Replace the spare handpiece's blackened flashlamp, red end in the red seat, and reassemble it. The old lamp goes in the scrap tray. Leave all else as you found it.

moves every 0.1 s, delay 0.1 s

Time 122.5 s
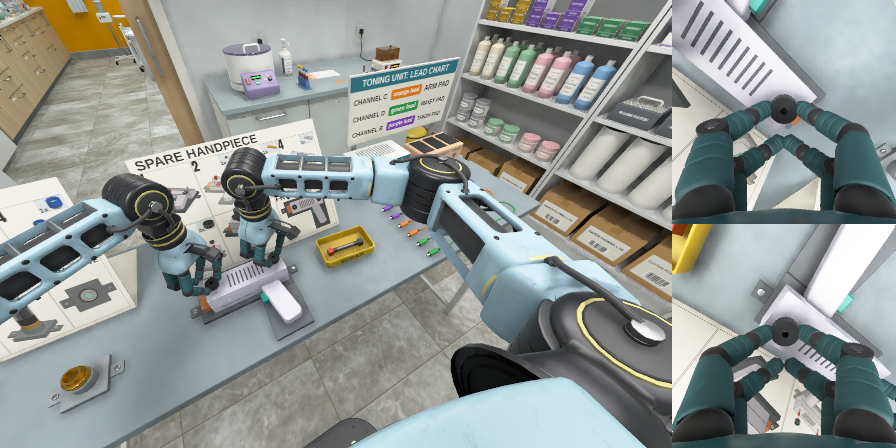C546 R463614336495600502460500408021t518483631i519520631m481508628r481492628e542561327 L433614318507600498470500405019t519517631i519482631m481494627r481506627e398559249

R501499494501475502500t500497500i500503500m500503500r500497500 L499499495500475499500t500503500i500497500m500497500r500503500
R501499492500457503500t500495500i500505500m500506501r500494501 L500500492500457498500t500505500i500495500m500495500r500505500
R501499490500441503500t500494500i500506500m500512502r500489502 L501500489500442498500t500506500i500494500m500489502r500511502
R502499489500431502500i500504500m500512502r500489502 L503500487500431498500t500504500i500497500m500488503r500512503
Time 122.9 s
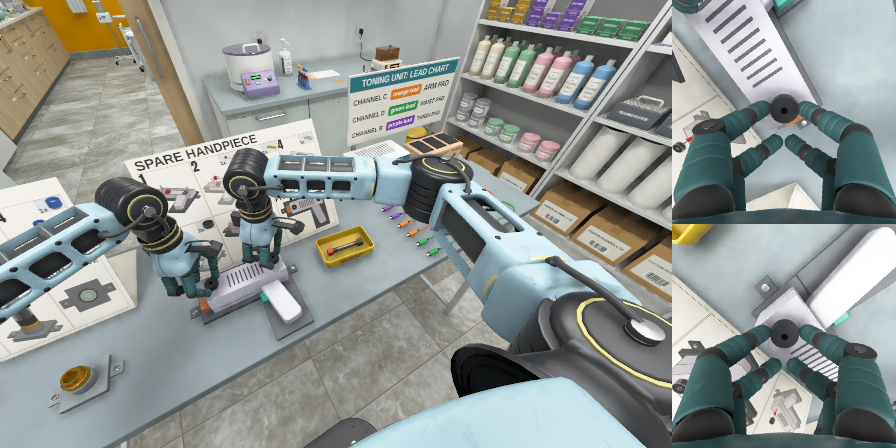C546 R462613333491600499512500401032t518477631i519525631m481515629r481485630e543561327 L432614316508600502521500402030t518523631i519477631m481487628r481513628e395560246

R504499489500427502500t500498500i500500499r500490502 L505499488500427499500t500501500m500489503r500511503
R506500490500426500500i500498500m500506501 L508499489500426500500m500492502r500508502
R508500491501426499500t500501500 L510499491498426501500
R509500493503426499500 L512499494496426502500m500497501r500503501
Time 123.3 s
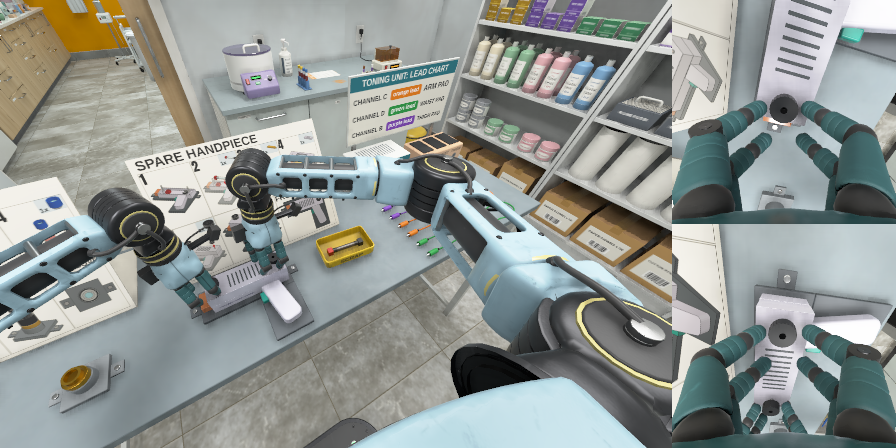C546 R464614330494600493576500435032t518476631i519524631m481522631r481478631e543561327 L434614313505600507582500443031t518523631i519476631m481478630r481522630e393561243

R511500494504426499500r500499500 L513499497495426501500
R512500497506426499500r500499500 L513499499494426501500
R512500499507426500500 L513498501494426499500
R512500501507427502500 L511498504493426498500
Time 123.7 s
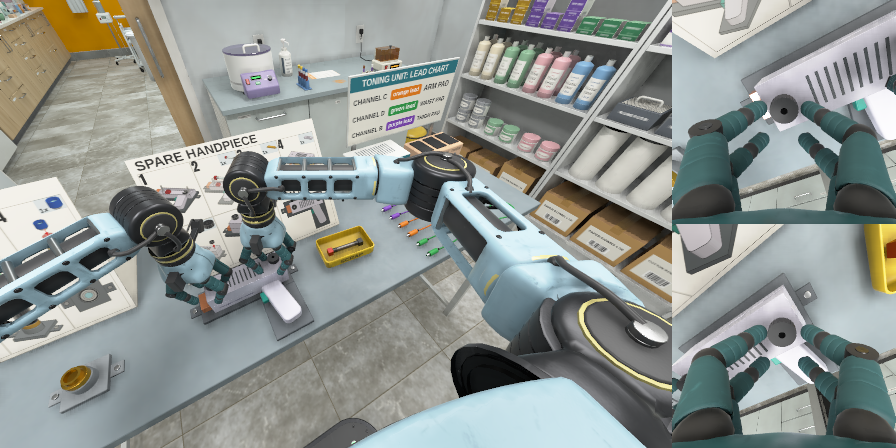C546 R468614329500600497599500516031t518476631i519524631m481523631r481477631e544560327 L438614313500600502597500526031t518523631i519476631m481477631r481523631e396562247

R511501503506427503500 L509498506494426496500
R510501506505426504500 L507498508495426496500
R508501509504426505500 L506498509497426495500e505502506
R506500510503426505500e516496501 L503498510498426495500
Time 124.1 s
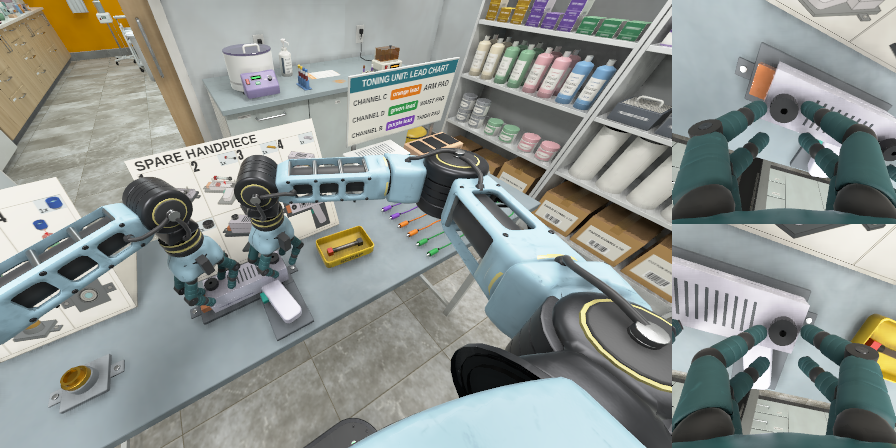C546 R471614332495600502543500590031t518476631i519524631m481523631r481477631e550559328 L441613316506600498533500594031t518523631i519476631m481477631r481523631e399563251

R504500511501426505500 L501499510500426496500
R501499511500426504500 L499499509500426497500
R498500511500426502500 L497500508500427499500
R495500510500426501500 L495500508500427500500
